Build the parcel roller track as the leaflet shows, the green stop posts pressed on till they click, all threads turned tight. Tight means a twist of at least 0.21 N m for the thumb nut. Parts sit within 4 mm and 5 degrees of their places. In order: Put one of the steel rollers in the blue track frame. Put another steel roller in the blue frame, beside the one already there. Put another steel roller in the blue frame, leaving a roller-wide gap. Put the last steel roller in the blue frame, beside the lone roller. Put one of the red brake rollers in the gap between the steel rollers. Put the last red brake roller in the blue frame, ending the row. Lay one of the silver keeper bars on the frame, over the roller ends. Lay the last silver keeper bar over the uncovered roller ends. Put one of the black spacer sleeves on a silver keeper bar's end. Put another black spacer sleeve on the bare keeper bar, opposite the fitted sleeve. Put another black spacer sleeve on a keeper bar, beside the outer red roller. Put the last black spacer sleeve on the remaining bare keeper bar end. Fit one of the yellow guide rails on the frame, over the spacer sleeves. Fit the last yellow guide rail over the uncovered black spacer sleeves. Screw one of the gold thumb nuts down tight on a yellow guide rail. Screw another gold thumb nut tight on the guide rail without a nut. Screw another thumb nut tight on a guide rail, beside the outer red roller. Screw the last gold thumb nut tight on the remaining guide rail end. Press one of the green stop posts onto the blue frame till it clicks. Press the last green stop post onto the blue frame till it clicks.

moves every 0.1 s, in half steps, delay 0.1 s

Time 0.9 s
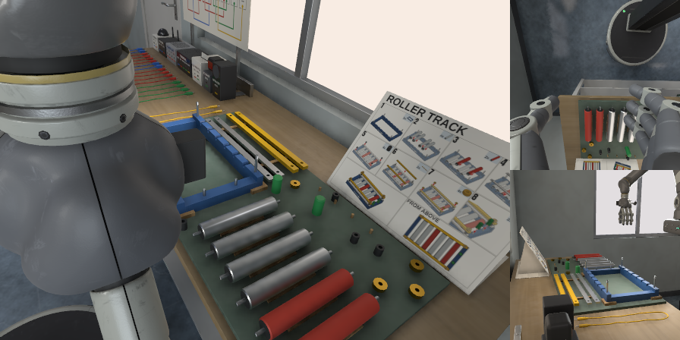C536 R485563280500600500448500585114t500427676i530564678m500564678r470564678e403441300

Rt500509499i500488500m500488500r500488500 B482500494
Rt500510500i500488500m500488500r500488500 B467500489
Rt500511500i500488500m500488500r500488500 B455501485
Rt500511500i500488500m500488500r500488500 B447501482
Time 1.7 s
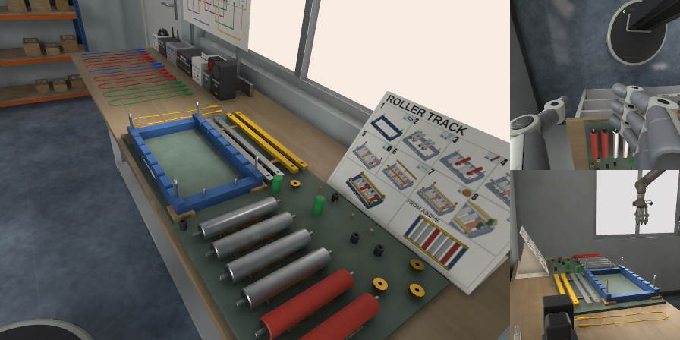C536 R454563257500600500454500589064t500449676i530536678m500536678r470536678e375441282

Rt500512500 B484500496
Rt500501500i500499500m500499500r500499500 B499500493
Rt500506499i500495499m500495499r500495499 B509500482
Rt500505500i500499500m500499500r500499500 B517500467
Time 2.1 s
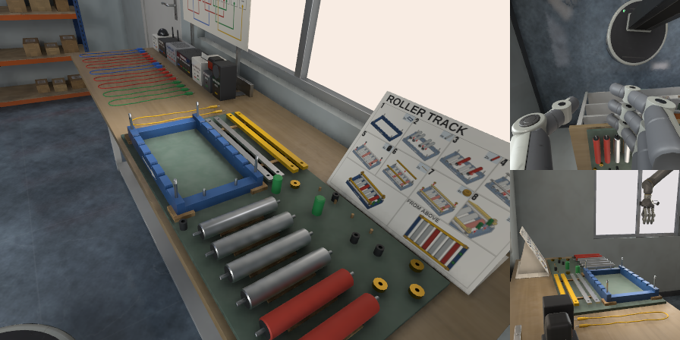C536 R445563251500600500456500590049t500460676i530533678m500533678r470533678e366441278

R499500498t500505500 B524499453
R499500498t500502500i500499500m500499500r500499500 B529498441
R502502499t500502500i500501500m500501500r500501500 B532498434
B534498432
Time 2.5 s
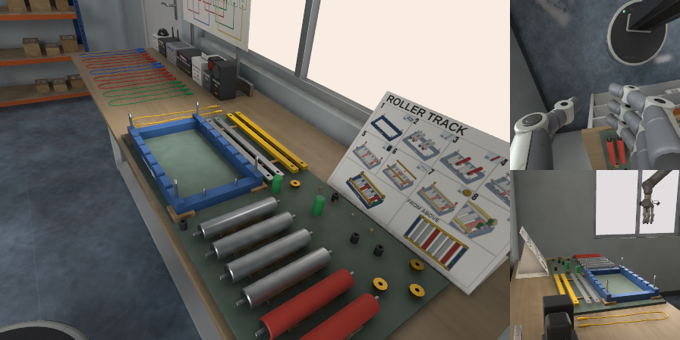C536 R445563240500600500469500595043t500464676i530531678m500531678r470531678e371441277

B534498433
B532498437
B528498444
B522499456
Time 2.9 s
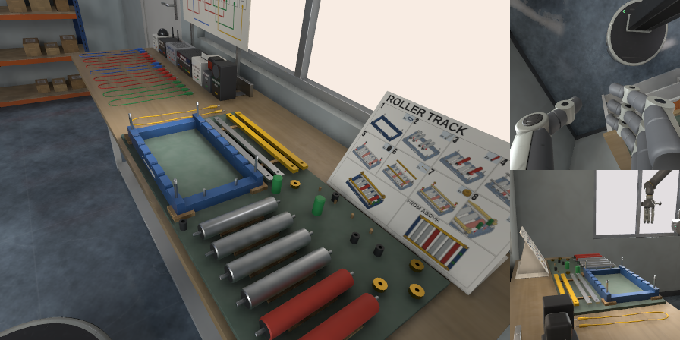C536 R443563223500600500489500599043t500466676i530532678m500532678r470532678e377441275

B515499471
B507500486
R500498503 B507500502
B518500518
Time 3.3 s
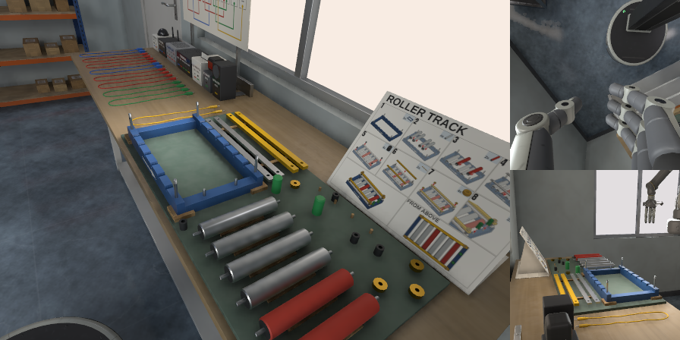C536 R440564216500600500498500600043t500466676i530532678m500532678r470532678e380441274

B533501532
R513502502 B545502543
B552502548
B552502547
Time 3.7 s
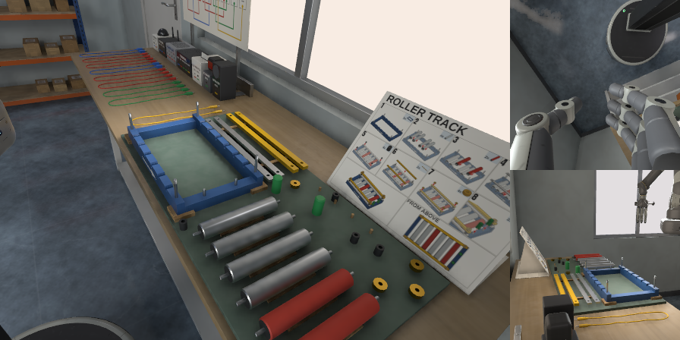C536 R462563224500600500490500599043t500466676i530532678m500532678r470532678e397441277

R498500501 B546502544
B535501534
B521500519
R492498496
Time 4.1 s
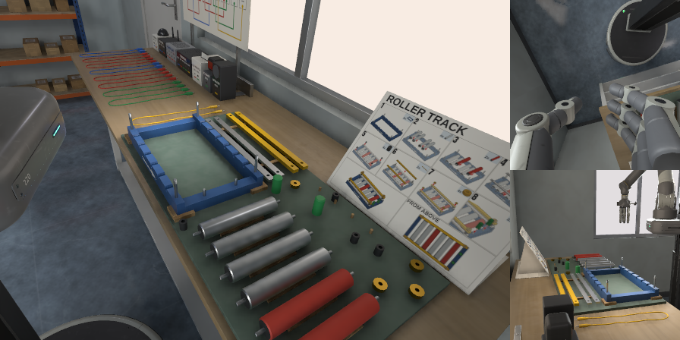C536 R492564238500600500478500597043t500466676i530532678m500532678r470532678e422441283

hold
hold
hold
hold
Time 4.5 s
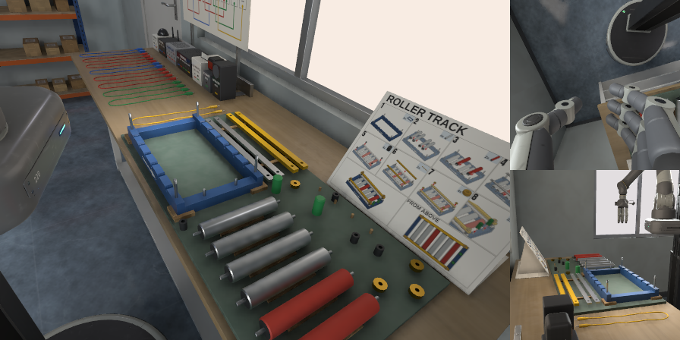C536 R496563241500600500476500597043t500466676i530532678m500532678r470532678e424441284

R499500498
hold
hold
hold
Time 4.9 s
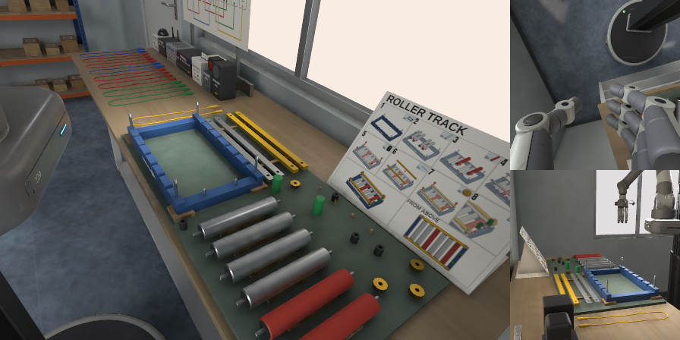C536 R496563240500600500476500597043t500466676i530532678m500532678r470532678e424441283

R501506517
R503514537
R503522563499498498500
R503530584497496500500
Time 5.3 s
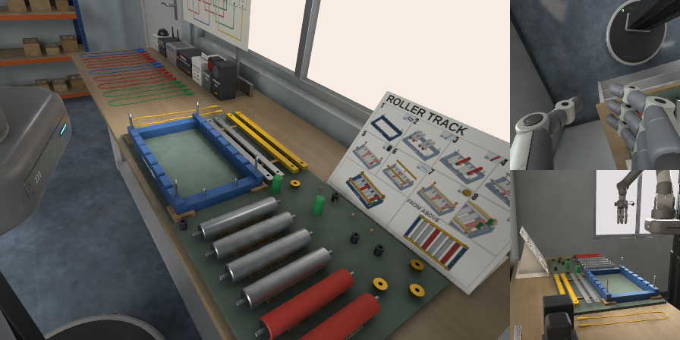C536 R496565244500600500476500597043t500466676i530532678m500532678r470532678e425441285

R505536598497494500500
R508538606497492500500
R508538609497490500500
R505538608499490498500
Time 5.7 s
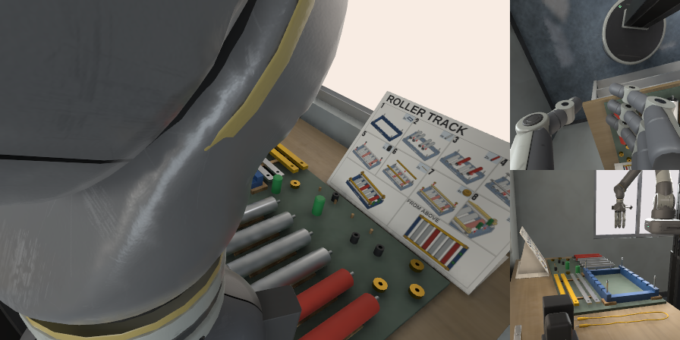C536 R497573265500600498472502596043t500466676i530532678m500532678r470532678e428438292

R505540608499492498500
R505540608497492497500
R508538609497490497500
R508538609499490498500e543508508
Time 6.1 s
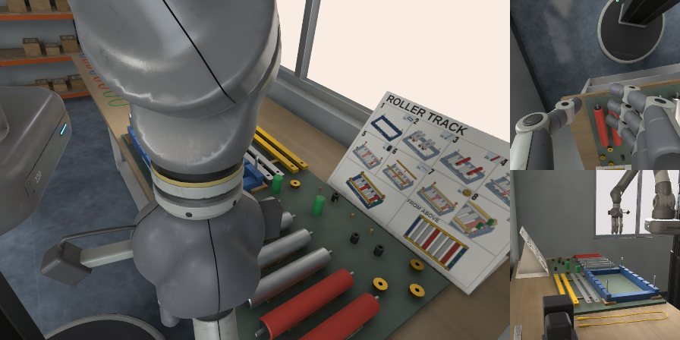C536 R499582289501600495465505594043t500466676i530532678m500532678r470532678e434438298

R504538604499492498500e549512505
R506538600499492498500e553514507
R506536600499492498500e558518516
R506536600499492498500e562520526
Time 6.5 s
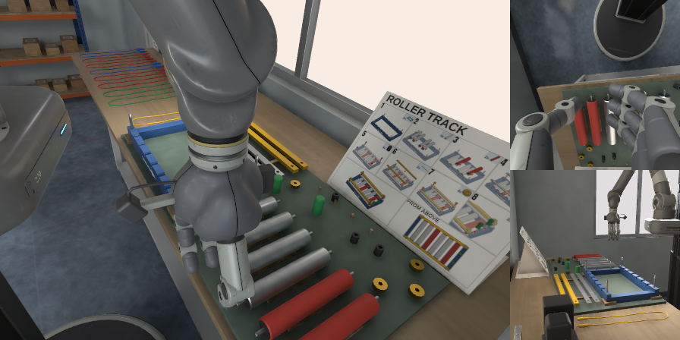C536 R500590312503600493459508591043t500466676i530532678m500532678r470532678e445440300

R505536598499492498500e565520534
R506536597497492497500e566524541
R506536600497492497500e567528548
R506536605499492498500e566532556
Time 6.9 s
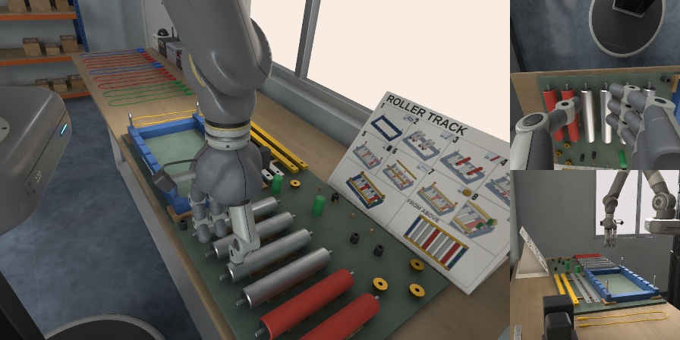C536 R502598334504599491454510588043t500466676i530532678m500532678r470532678e460445308

R507538607499490498500e566536565
R507540607497490497500e562540570
R506538605497492497500
R505534598499494498500
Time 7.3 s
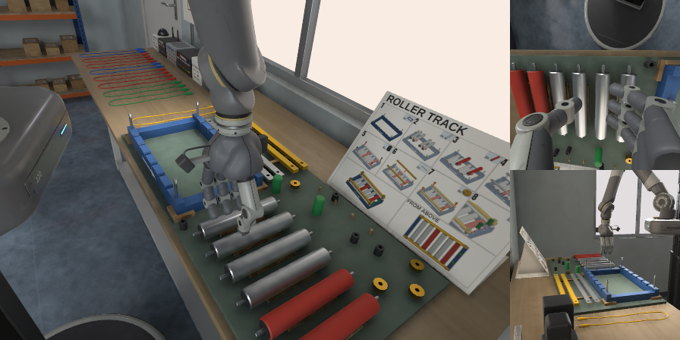C536 R503607358506599489448513584043t500466676i530532678m500532678r470532678e475453322

R503528581
R504520557502498499500
R503512534
R502504514
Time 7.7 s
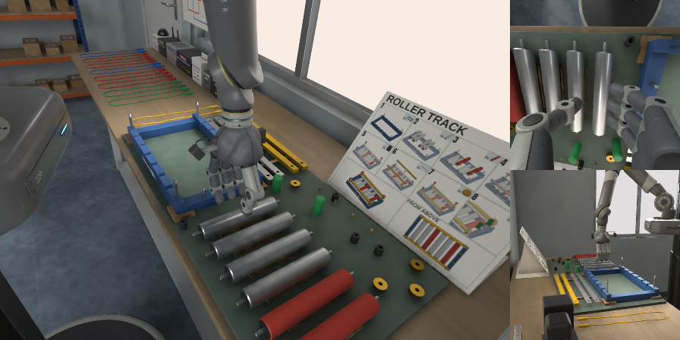C536 R504614376507599488445514583043t500466676i530532678m500532678r470532678e483461334

R500500503
hold
hold
R501518502
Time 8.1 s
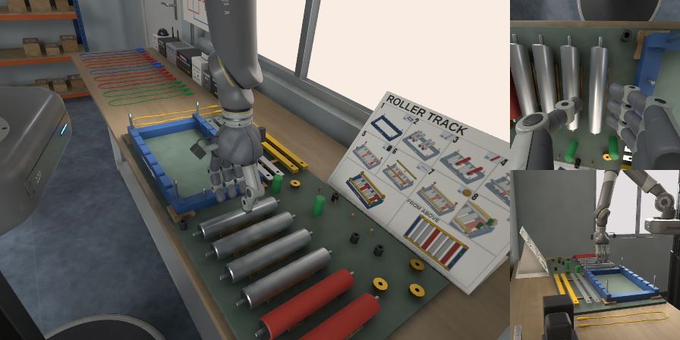C536 R504614378507599488445514583043t500466676i530532678m500532678r470532678e483462336

R503538503
R501546502
R501540502
R499532498
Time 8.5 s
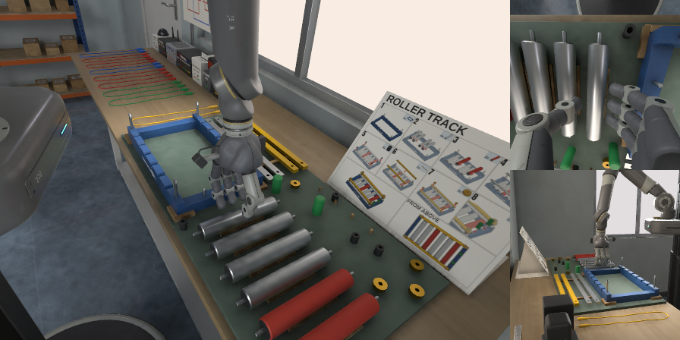C536 R505621378507599489445514583043t500466676i530532678m500532678r470532678e487467339

R499524498
R500512500
hold
hold
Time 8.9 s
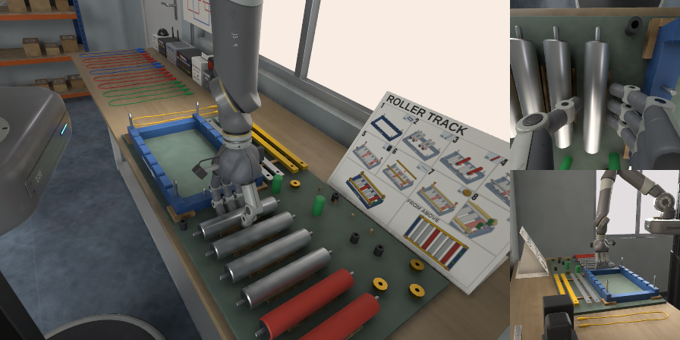C536 R505627378507599489445514583043t500466676i530532678m500532678r470532678e489470341

hold
Rt500504500i500496500m500496500r500496500
R501502502i500495500m500495500r500495500
Rt500504500
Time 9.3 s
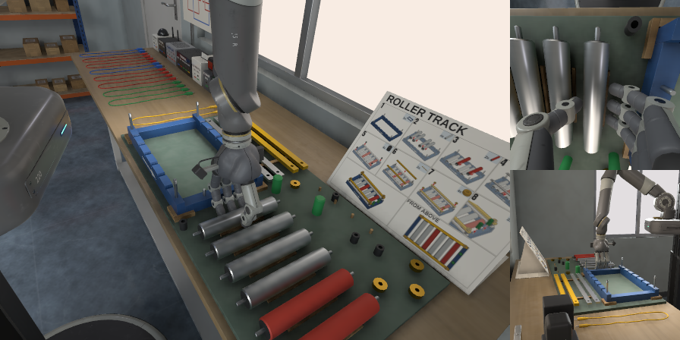C536 R505626378507599489445514583042t500466676i530531678m500531678r470531678e489470341

Rt500499500i500495500m500495500r500495500
Rt500499500i500495500m500495500r500495500
hold
Rt500506499i500499500m500499500r500499500
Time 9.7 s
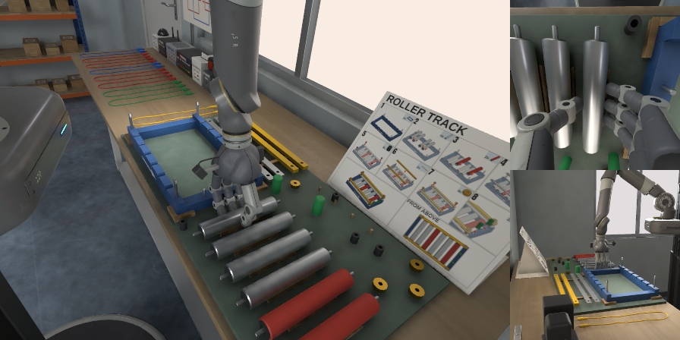C536 R505627378507599489445514583035t500467676i530525678m500525678r470525678e489471342

Rt500515496i500496498m500496498r500496498
Rt500523493i500491497m500492497r500492497
Rt500523492i500489496m500489496r500489496
R500496500t500523492i500488496m500488496r500488496
R500484500t500522492
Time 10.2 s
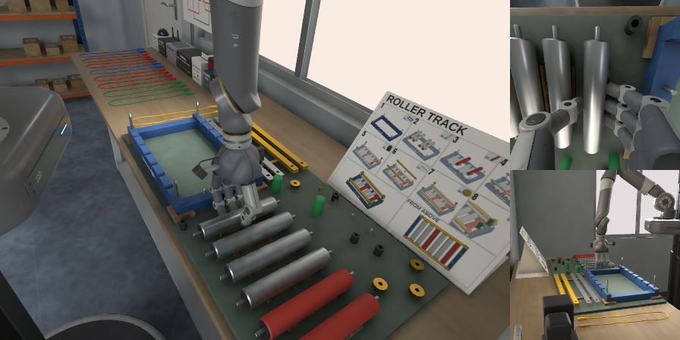C536 R505627378507599489445514583031t500471675i530525678m500525678r470525678e490471341

R499466498e486478483
R497444500e475464471
R498426501e464454467
R493424511e461454473
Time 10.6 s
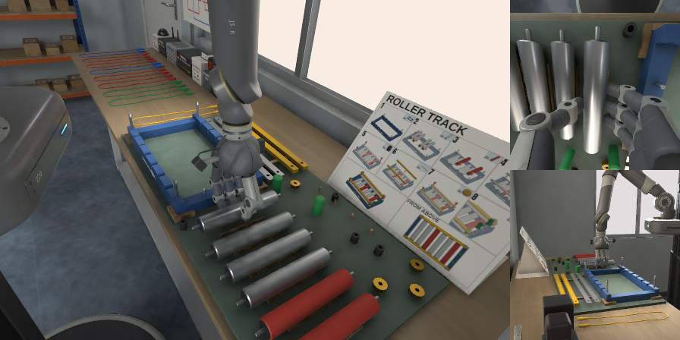C536 R505620378508599489445514583031t500471675i530525678m500525678r470525678e486466338

R484432524501500502500
R468446548503500503500
R455458570505500503500
R445474586507500505500
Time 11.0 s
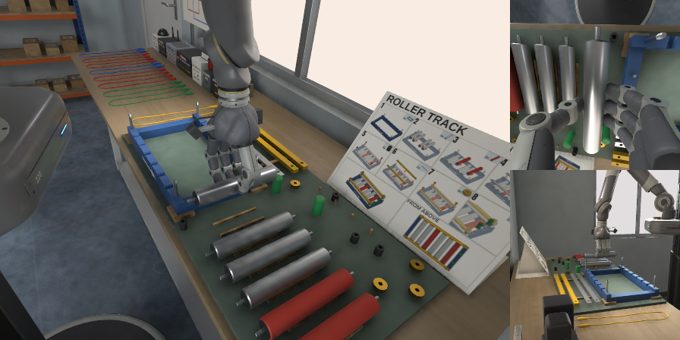C536 R501605384507599490445512583031t500471675i530525678m500525678r470525678e478457335

R440486593507500505500
R438494594507500505500
R438496594507500505500e508518546
R437498593507500505500
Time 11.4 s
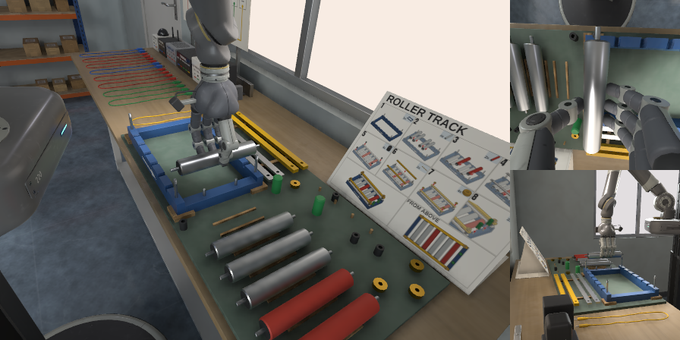C536 R490601402504600494445507583031t500471675i530525678m500525678r470525678e477457343

R438498594507500505500
R437496596507500505500
R437496596507500505500
R437496593508500504500
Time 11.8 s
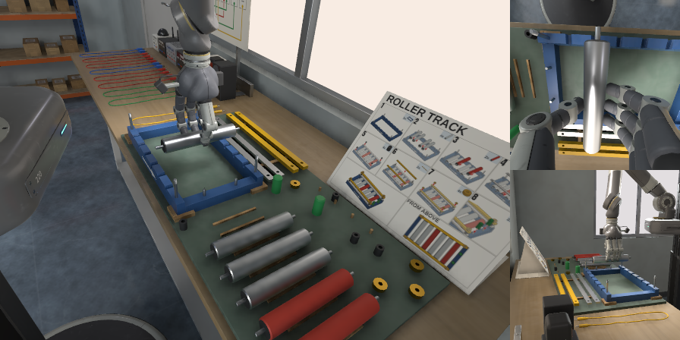C536 R474601426500600499445501583031t500471675i530525678m500525678r470525678e477462356

R438496594508500504500
R438498594508500506500e495532556
R437500593508500506500e494536555
R440506590508500504500e487536559
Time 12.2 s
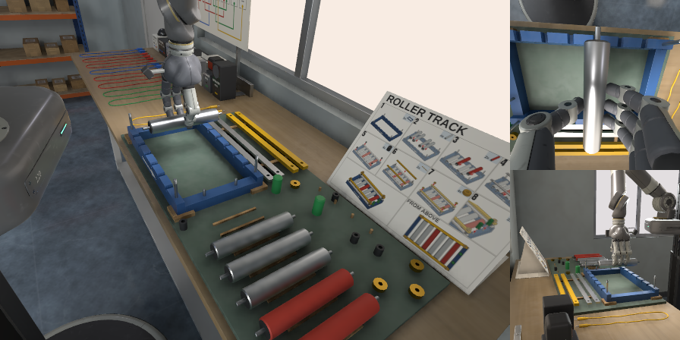C536 R460601447497600504445495583031t500471675i530525678m500525678r470525678e475468369

R443512585507500502500
R456524566
R472536542504500502500
R487540519
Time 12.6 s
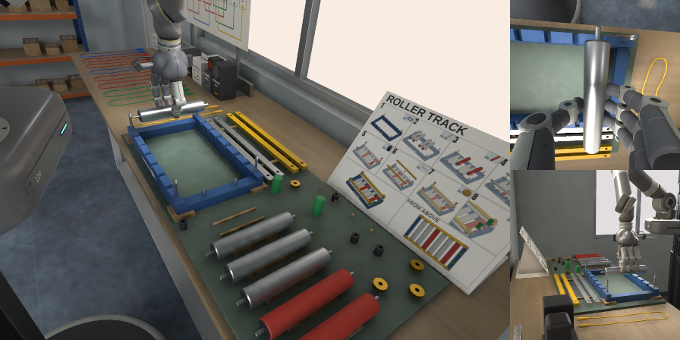C536 R448603464495600507445491583031t500471675i530525678m500525678r470525678e472477383

R500536503
R504520499
R502504499
hold
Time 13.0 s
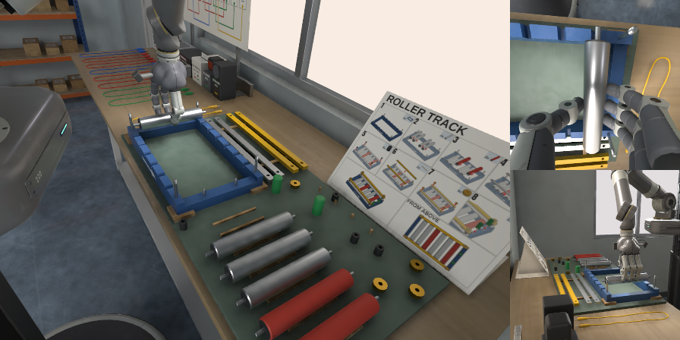C536 R446612468494599508445490583031t500471675i530525678m500525678r470525678e472482387

hold
hold
hold
R499508498
R497518497500498500500
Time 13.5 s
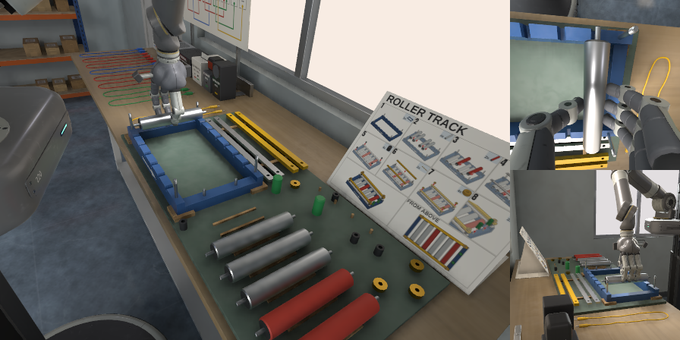C536 R446612468494599509445490583031t500471675i530525678m500525678r470525678e472482387

R497524497
R500526500
R500526500
R499524498
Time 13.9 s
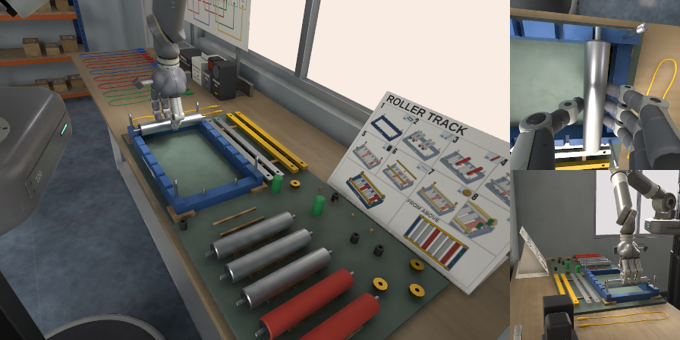C536 R446616467494599508445490583031t500471675i530525678m500525678r470525678e472485389

R500520497
R502516499
R500510500
hold
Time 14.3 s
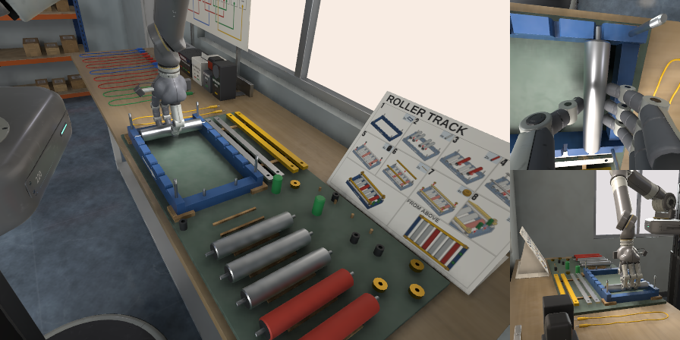C536 R446622467494599508445490583031t500471675i530525678m500525678r470525678e472488391

hold
Rt500517495i500491498m500491498r500491498
R499498498t500506498i500497499m500497499r500497499
Rt500499500i500501500m500501500r500501500
R500498500t500498500i500502500m500502500r500502500
Rt500497500i500503500m500503500r500503500
hold
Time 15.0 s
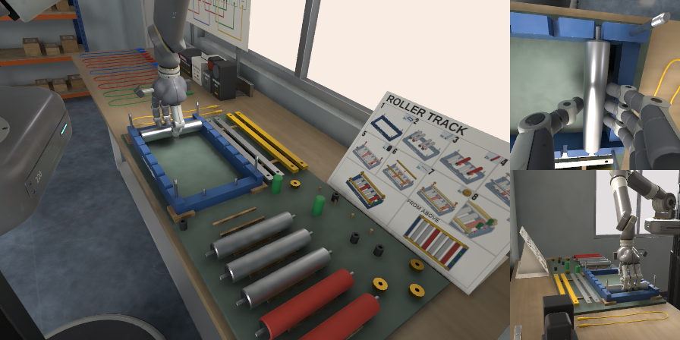C536 R446622467494599509445490583035t500468676i530527678m500527678r470527678e472488391

hold
Ri500502500m500502500r500502500
R500496500i500503500m500503500r500503500
R500482500
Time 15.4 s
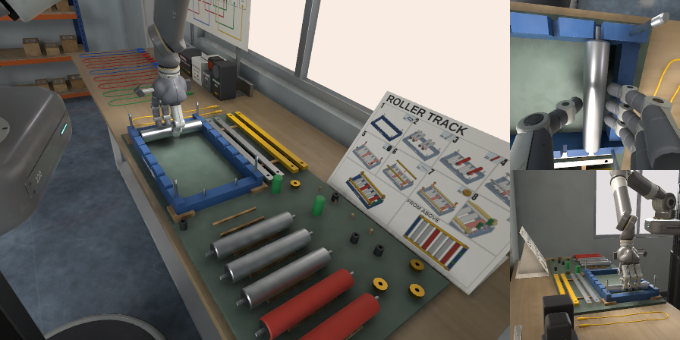C536 R446622467494599509445490583039t500466676i530529678m500529678r470529678e472488391

R503466495
R516460476i500501500e513470468
R531462453t500499500e521464453
R547472429496500498500e523460444
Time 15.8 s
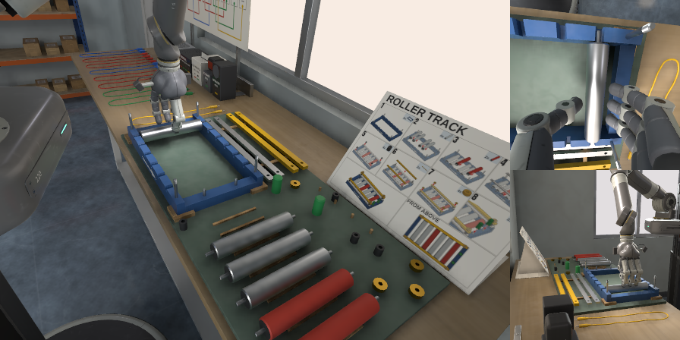C536 R447616465494599509445490583042t500466676i530532678m500532678r470532678e473483387

R558482411495500497500e522460437
R565490403495500497500e522462434
R566494399492500496500e519466436
R566496399492500496500e516470439
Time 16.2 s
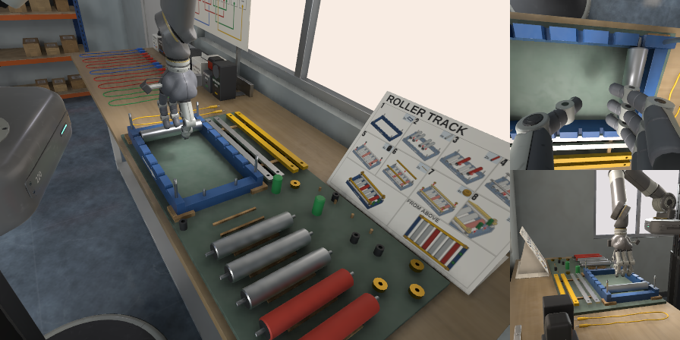C536 R459611447496600506444493583043t500466676i530532678m500532678r470532678e478474373

R566498399492502496500e514472439
R566496402490502495500e509474440
R566496402490500495500
R566496402493500495500
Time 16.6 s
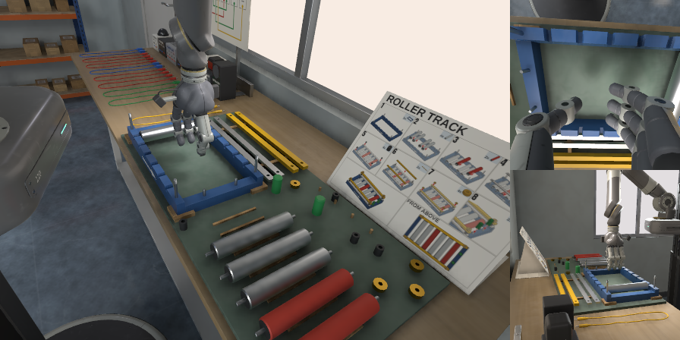C536 R474611425500600501445499583043t500466676i530532678m500532678r470532678e481467359

R566498399493500495500
R566498399492500496500
R566496402492500496500
R566496402490500495500
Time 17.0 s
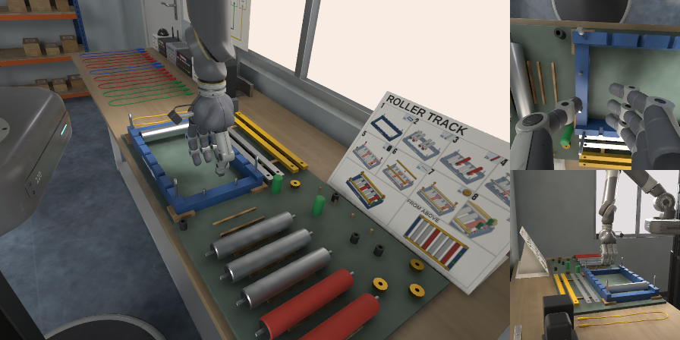C536 R489610402503600496445505583043t500466676i530532678m500532678r470532678e481462345

R565498400492500494500e500488450
R565500400493500495500
R563502404493500495500
R555506419495500497500
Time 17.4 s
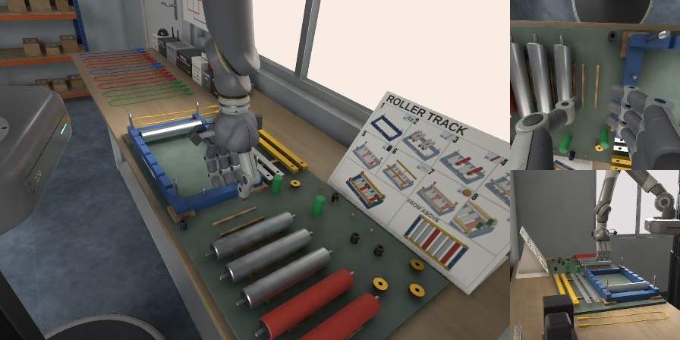C536 R504609380506599491445511583043t500466676i530532678m500532678r470532678e481459333

R542512438
R524522464
R510526487
R502516499
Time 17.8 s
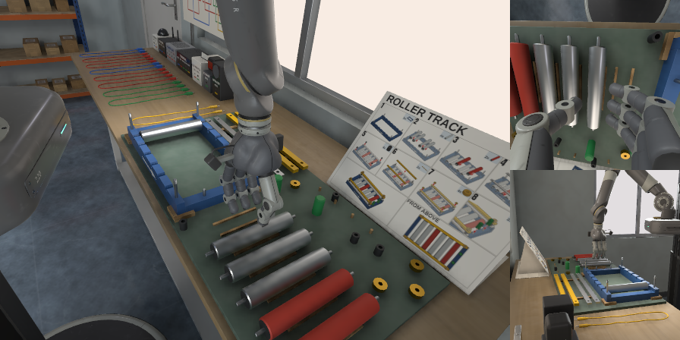C536 R513612366507599489445513582043t500466676i530532678m500532678r470532678e483460327

R500504500499500498500
R500498500
hold
hold
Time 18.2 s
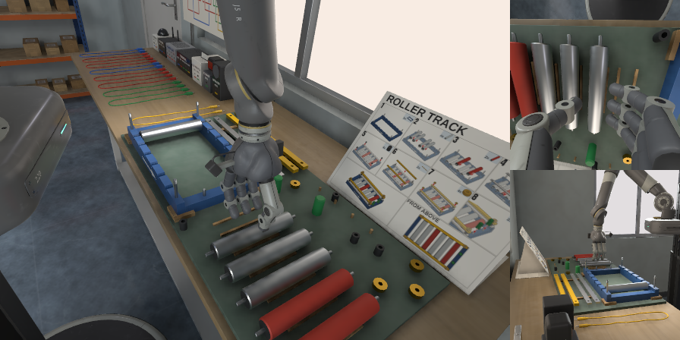C536 R513614365508599488445514582043t500466676i530532678m500532678r470532678e484461328

R500504500
R500520497
R502536499
R500542500
